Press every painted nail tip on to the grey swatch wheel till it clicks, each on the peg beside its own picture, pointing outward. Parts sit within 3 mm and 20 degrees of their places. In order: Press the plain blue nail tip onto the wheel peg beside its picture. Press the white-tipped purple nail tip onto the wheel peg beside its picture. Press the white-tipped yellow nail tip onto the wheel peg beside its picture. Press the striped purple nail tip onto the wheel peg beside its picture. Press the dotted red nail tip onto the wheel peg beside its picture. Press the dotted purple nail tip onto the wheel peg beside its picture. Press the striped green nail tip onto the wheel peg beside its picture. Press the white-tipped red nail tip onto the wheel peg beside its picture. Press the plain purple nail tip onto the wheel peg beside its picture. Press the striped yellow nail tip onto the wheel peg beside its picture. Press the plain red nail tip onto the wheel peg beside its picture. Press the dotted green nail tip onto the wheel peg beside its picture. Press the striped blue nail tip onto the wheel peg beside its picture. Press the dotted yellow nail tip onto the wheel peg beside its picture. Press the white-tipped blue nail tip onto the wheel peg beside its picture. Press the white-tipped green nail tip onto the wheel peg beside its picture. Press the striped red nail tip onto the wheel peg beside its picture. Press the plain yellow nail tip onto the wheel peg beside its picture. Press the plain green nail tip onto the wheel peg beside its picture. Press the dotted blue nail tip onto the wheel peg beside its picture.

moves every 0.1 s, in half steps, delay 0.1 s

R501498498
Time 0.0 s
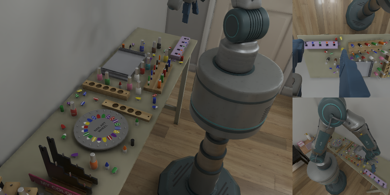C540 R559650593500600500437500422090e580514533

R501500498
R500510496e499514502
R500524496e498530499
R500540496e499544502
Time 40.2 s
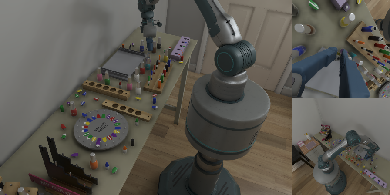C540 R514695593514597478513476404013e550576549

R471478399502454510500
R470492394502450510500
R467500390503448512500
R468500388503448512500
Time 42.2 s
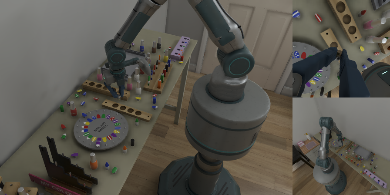C540 R477697486505598517591489541013e533558481

R460510396508448493500
R460510396508450493500
R460510396508450493500
R462510401508452493500
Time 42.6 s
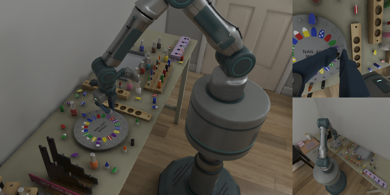C540 R468700464503597525569480570013e528565467

R471512423505464494500
R481512450504476495500
R492506479501488498500
R499500493
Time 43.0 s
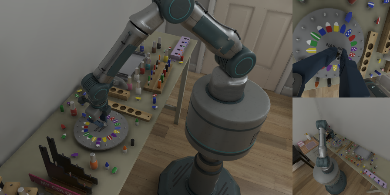C540 R463703449501595530549474583013e524572456

hold
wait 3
R503498503
hold
hold
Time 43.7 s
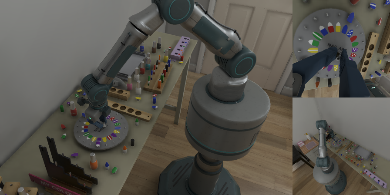C540 R462703449501596529549474583013e524573455

hold
hold
R504502502
R504506502
R504510502
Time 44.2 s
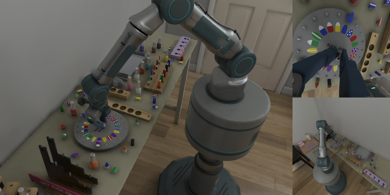C540 R463704450501596529549474583013e524573455

R504510502
R504510502
R504508502
R502508501
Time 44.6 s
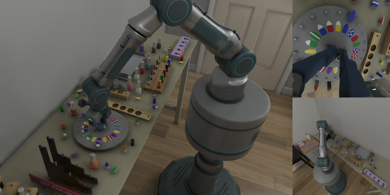C540 R463706450501596529549474583013e523574455

R502508501
R502510501
hold
R502496501
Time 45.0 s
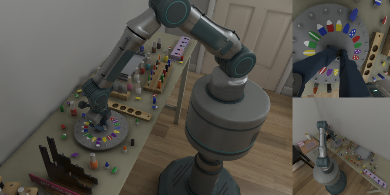C540 R463708450501596529549474583013e522576455

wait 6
R504496500500500500511
hold
R502498501
hold
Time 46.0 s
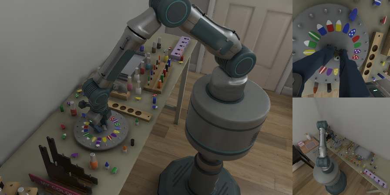C540 R463708450501596529549474583024e522575455

R502498501
R504498502
R505492504
R505468504
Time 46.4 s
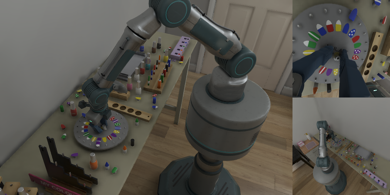C540 R463708450501596529549474583024e522576455

R505446504500500500512
R505452502
R506474505
hold
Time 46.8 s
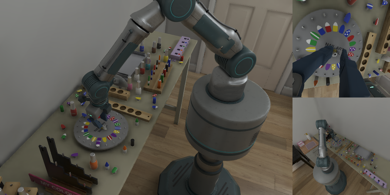C540 R463700451501596529549474583026e525571456

R502496501
R503496499
hold
hold
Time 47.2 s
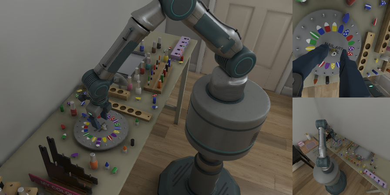C540 R463700451501596529549474583036e526570457

hold
R505490498498524508500
R511486496495552515514
R514490493492574523500
R512498492492584523500
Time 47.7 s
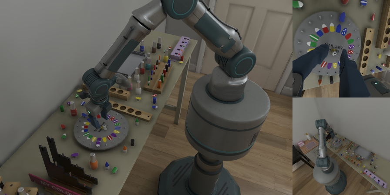C540 R464698451501596528564478574036e527569457

R511502490492588523500
R509502489492590523500
R509502489491592520500
R508502488492592518500
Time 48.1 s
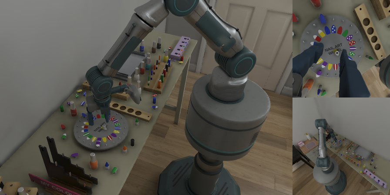C540 R466699449500598522597495523050e528567458

R504502486491592516500
R501502487491592516500
R501500489491592516500
R500500491492592514500
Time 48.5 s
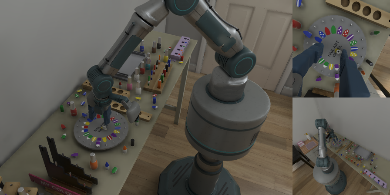C540 R466700446501599515591506458050e528567459

R497500492491592511500
R494500493491592511500
R496498494491592509500
R495498496490592507500
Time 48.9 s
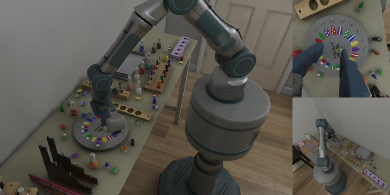C540 R465701444500600509545508411050e528567460

R495498498491592505500
R494502499491588505500
R497504501494568504500
R499506502495544502500
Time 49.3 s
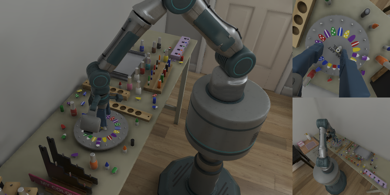C540 R464701444500600502481502402050e527567462

R502504501497520501500
R502500501
R502498501500500500500
R502496501
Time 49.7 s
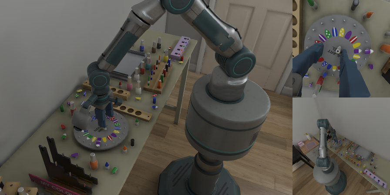C540 R463702444500600500462500408050e526568463

R502500501
R503510499
R504522502
R505518504
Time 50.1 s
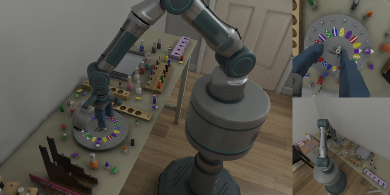C540 R463703444500600500462500408050e525569463

R507506510
R508496512
R509496515
R507498514
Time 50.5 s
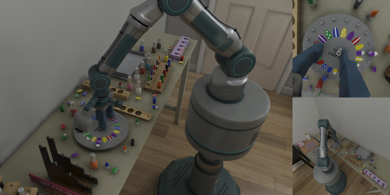C540 R464706445500600500462500408050e524569463

R507498514
R509500515
R510502516
R509504513
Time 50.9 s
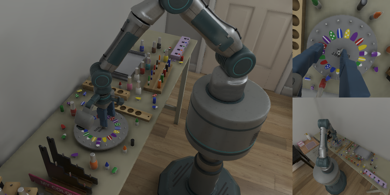C540 R465705448500600500462500408050e525568465

R508502512
R506500511
R508498512
R506488507
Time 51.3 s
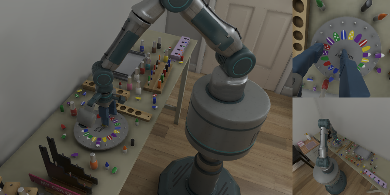C540 R466705451500600500462500408050e525568466

R503478499
R496468485
R493470477
R495478482
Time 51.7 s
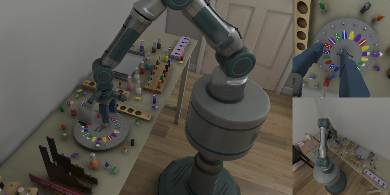C540 R466702451500600500462500408050e527566466

hold
R503496499
hold
hold
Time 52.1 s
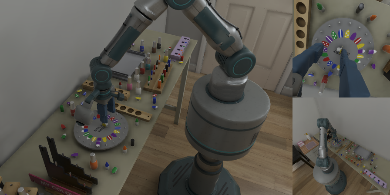C540 R465700448500600500462500408050e528565465

hold
R505492498503478497500
R508488497508454493484
R511492496510432487500
R512500499510422483500
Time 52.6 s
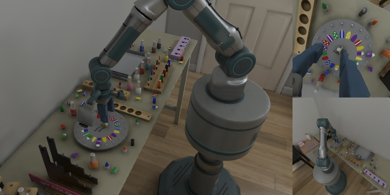C540 R465699448502600503476503403050e528566464

R513504500509416480500
R513504501508416477500
R514502502505418474500
R512502503504418473500
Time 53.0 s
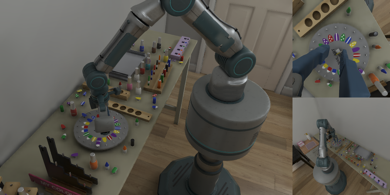C540 R468700448511598514534509407034e525569460

R511502505502420472500
R509502504500426471500
R506504505500444476500
R505508502499464484500
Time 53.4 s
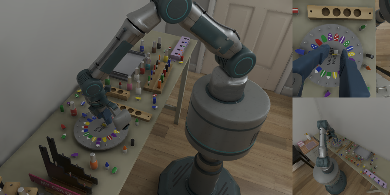C540 R469701448520595524580499440034e522574457

R504506502500482491500
hold
hold
hold
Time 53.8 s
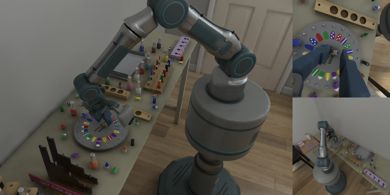C540 R470702449523593527589491455034e520577456

R504514500499498502500
R507530499499494502500
R504528500
R499514502
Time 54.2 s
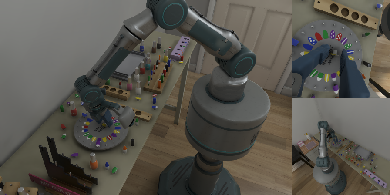C540 R470705449522594527590492457034e520578455

hold
hold
hold
R503498499500500500489
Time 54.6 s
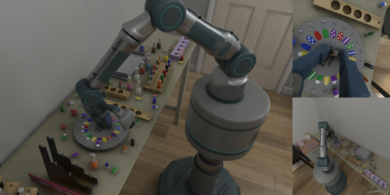C540 R470708449522594528590492457034e519579455

hold
hold
hold
hold
hold
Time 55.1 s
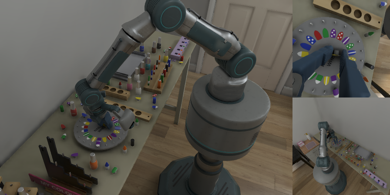C540 R470708449522594528590492457025e519580455

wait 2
R500486500485494500500
R497476501465488499500
R496472505449482501500
R494480504442478502500
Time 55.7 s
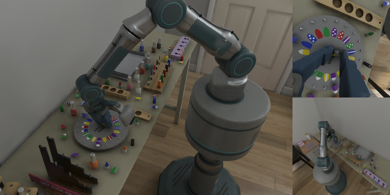C540 R469706449521596518592487462025e520576459

R491484500437476504500
R491486500436474506500
R491486500437476508500
R494488499438476511500
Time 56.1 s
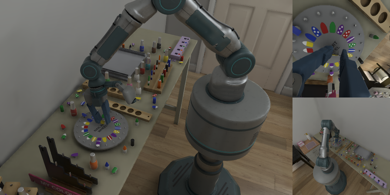C540 R467702449519596480597478486025e520572472

R493488501438478516500
R493490501442482517500
R496496500456488515500
R496500498471492511500
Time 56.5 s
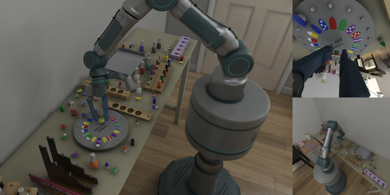C540 R465701449517581444599486509025e517575485

R499500497485496504500
hold
hold
hold
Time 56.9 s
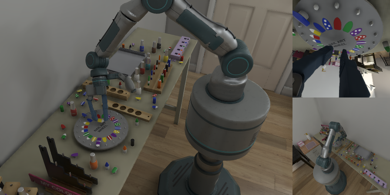C540 R464701449515574434599492514025e514579489

R504498502
hold
R504498502
R504498500
R504498500
hold
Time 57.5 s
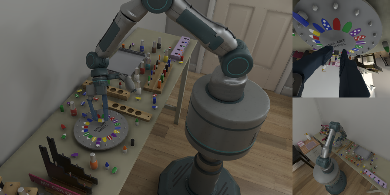C540 R465701449516574434599492514025e514579489

hold
R502512501
R502524501499498502500
R502526501
R502514501
